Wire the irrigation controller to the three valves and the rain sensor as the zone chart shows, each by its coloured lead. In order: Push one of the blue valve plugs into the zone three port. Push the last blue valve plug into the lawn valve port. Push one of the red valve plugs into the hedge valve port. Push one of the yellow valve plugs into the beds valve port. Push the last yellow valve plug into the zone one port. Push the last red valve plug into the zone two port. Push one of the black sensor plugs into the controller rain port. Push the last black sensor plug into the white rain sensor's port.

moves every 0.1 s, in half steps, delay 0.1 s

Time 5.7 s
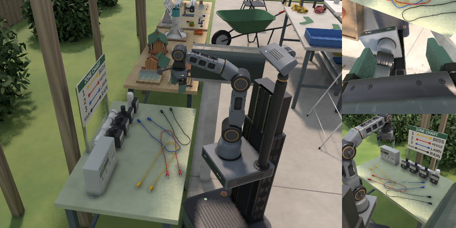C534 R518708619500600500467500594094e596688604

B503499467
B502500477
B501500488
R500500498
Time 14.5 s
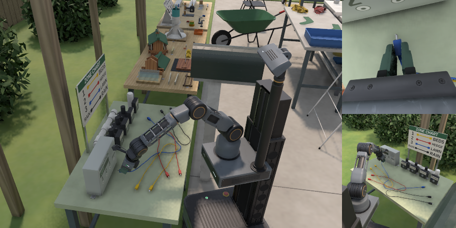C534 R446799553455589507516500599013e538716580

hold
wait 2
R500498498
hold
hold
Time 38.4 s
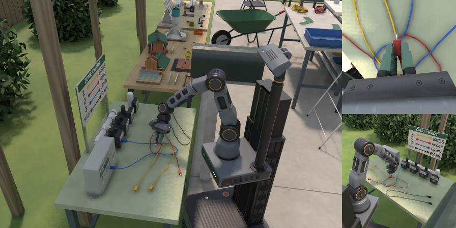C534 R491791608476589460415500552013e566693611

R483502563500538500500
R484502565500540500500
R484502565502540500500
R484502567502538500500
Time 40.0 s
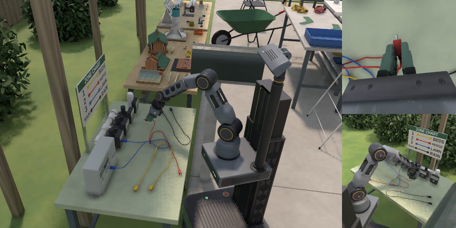C534 R473795667455589505510500599013e556701627

R459518522500510502500
R465514510
R480508503
hold
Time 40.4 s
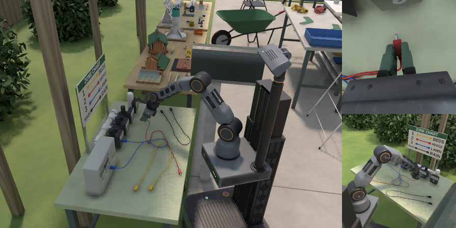C534 R465799671454589507516501599013e549707631

hold
hold
R496498504
R489498509
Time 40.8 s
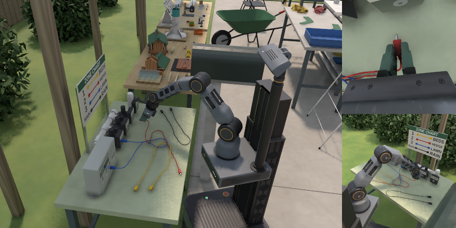C534 R464799671454589507516500599013e548707631

R483498513
R479498515
R475496515502500500500
R475496515
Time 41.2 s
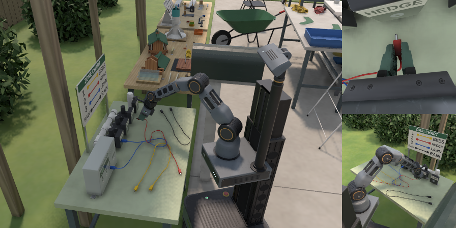C534 R461798674454589507516500599013e546709633

R475498511
R477498509
R482500505
R486500503
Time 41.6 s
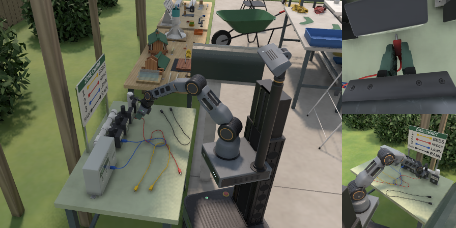C534 R456798676454589508516500599013e543713634

R488500501
R488500501
R486500501
R486500503
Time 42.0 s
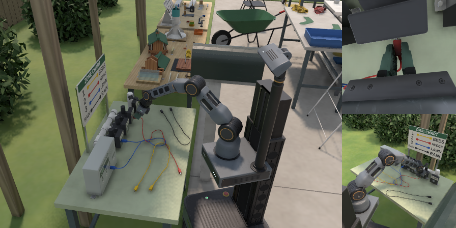C534 R454798677455589508516500599013e542714635

R482500503
R480500503
R480500503
R480500503
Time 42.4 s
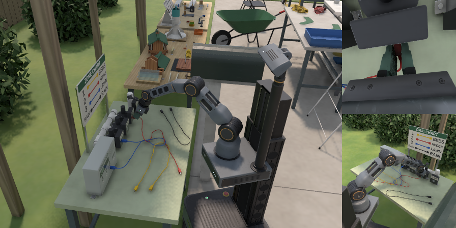C534 R453798677455589507516500599013e541716635

hold
hold
R488500503
R494500502
R500500500
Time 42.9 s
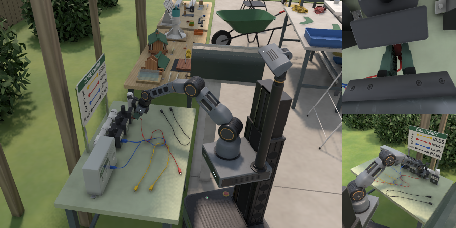C534 R453798677456589507516500599013e541716635

R502500500
R502500498
R502500498
hold
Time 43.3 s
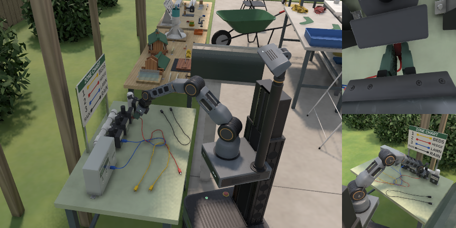C534 R453798677454589508516500599013e541715635

hold
R502500498500500500515
hold
hold
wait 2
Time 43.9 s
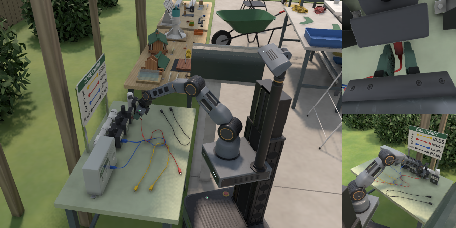C534 R453798677454588508516500599025e541715635

hold
R508490498
R520474495
R533458480500496500526
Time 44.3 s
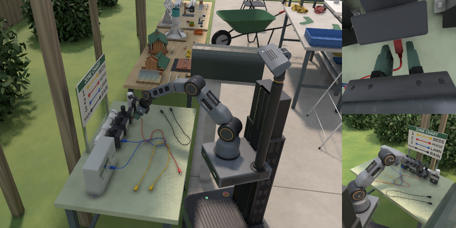C534 R454796677454589508516500599028e542714634

R540448458500490500500
R536454430500484500500
R525470407500476500500
R512488392500470498500
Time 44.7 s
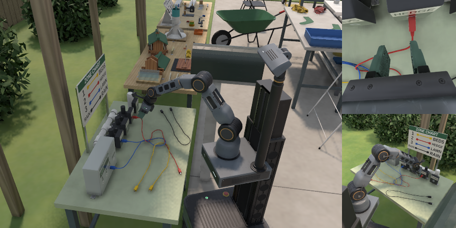C534 R462787666453588504508499600045e550705629

R504498388498468498500
R500502386498466498500
R500502388500464500500
R500500388500462500500
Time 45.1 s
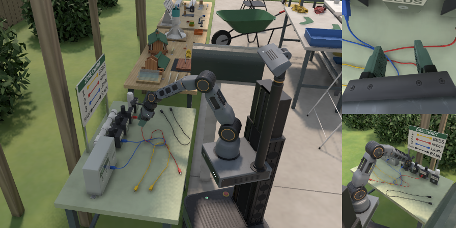C534 R462786642455589493484500599054e554700620

R502500388498462500500
R502502388498462500500
R502502392500462500500
R502502392500462498500
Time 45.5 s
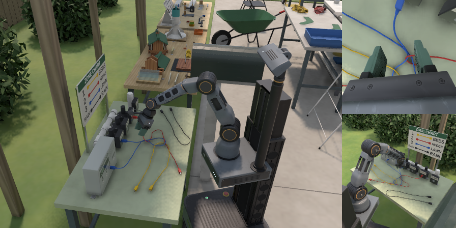C534 R463786618458589481457500590054e555698614

R502502392500460498500
R502502392500462500500
R502500390498462500500
R504500390498462500500
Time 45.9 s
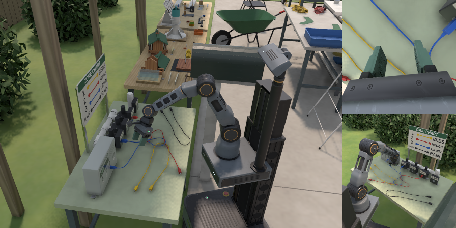C534 R463787595466589470434500575054e553698608

R504502390500462500500
R504504390500464500500
R504510388500466500500
R504518396500470500500
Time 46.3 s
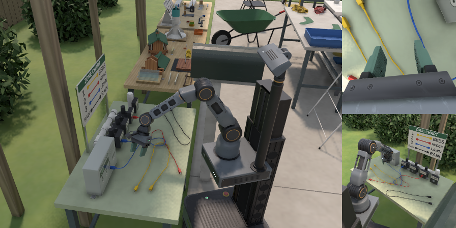C534 R464787572475589462416500554054e550701601

R505524404498472500500
R506528416498476500500
R506530430500482500500
R505528446500488500500
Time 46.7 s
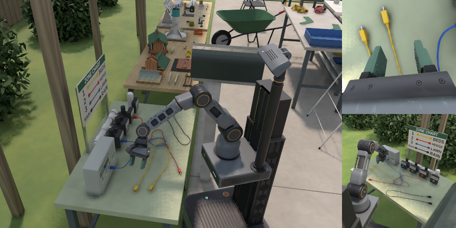C534 R465793552483589458407500537054e545705593

R504522460
R503514476
R501506488
hold
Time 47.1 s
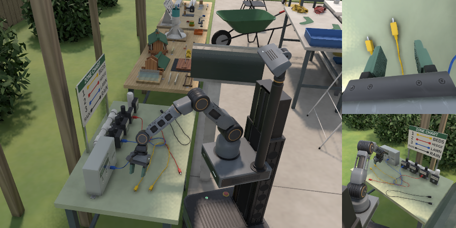C534 R466797544485589458406500534054e543708588

R500500502
hold
R500506496500500500469
R501518488
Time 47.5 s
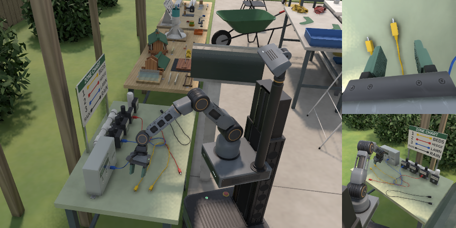C534 R465797544485589457406500534054e542709588

R499532478
R500542472
R500544472
R499540478
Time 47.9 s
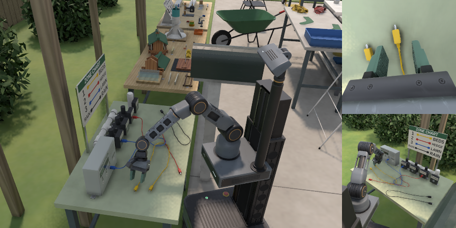C534 R465804539485589458406500534042e540712586

R497530484
R497522488
R498514492
hold
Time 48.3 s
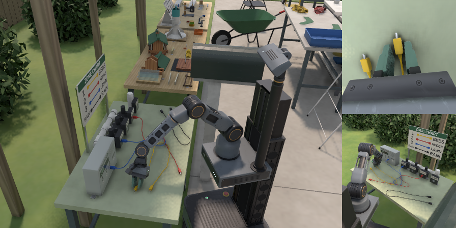C534 R465811536485589458406500534023e537716583

hold
R500500502500502500477
hold
R500500500500500500500
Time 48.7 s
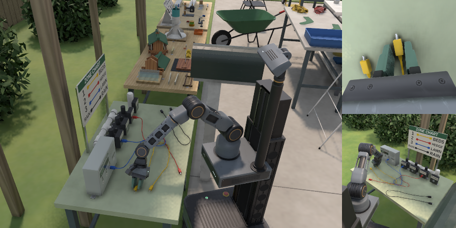C534 R465811536485589458406500534023e537716583

hold
hold
hold
hold
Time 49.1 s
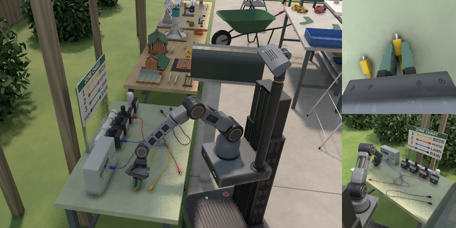C534 R465811536485589458406500534013e537716583

hold
R500480506500502500500
R499458514500504500500
R498436528500512500500
R500426542500522500500
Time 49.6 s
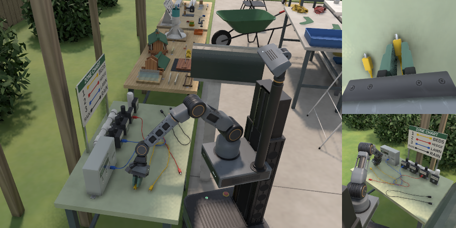C534 R465807537484589458406500535013e538714584

R501428562500530500500
R504442582500536500500
R505466596500538500500
R505484600500538500500
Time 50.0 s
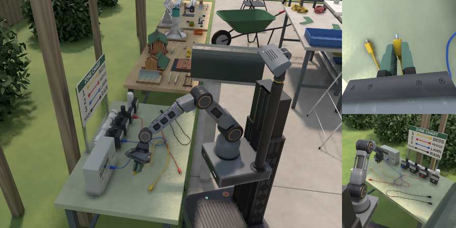C534 R465792550475589462416500554013e547704591

R505498600500538500500
R505502598500538500500
R507504597500538498500
R507504595502538498500
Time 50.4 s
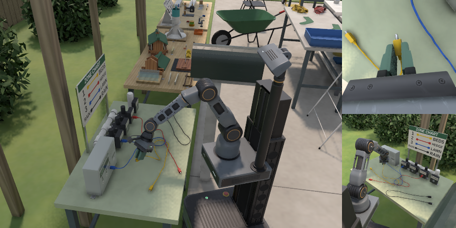C534 R466790571465589469434500575013e553699598

R507504595502538500500
R507506595500538500500
R507504595500538500500
R507504597502538500500
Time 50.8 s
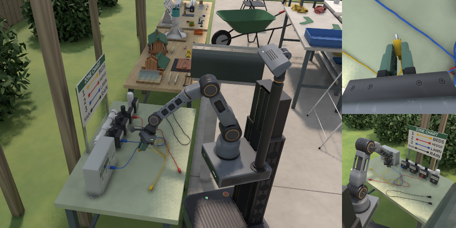C534 R468791591459589480458501591013e557696604

R507504599502538500500
R509504601500538500500
R508504607500538500500
R506506608502538500500
